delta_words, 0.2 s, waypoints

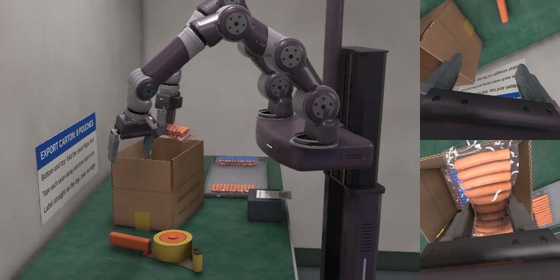R -150 374 1739, -12 99 4, 34 0 94, 59. L -221 375 1407, -24 91 34, -82 1 -58, 94. Base. Camera 658, 0 23 97, 100 0 0

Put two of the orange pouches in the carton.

R down 2 away 1 close 1 L right 0 B500500500
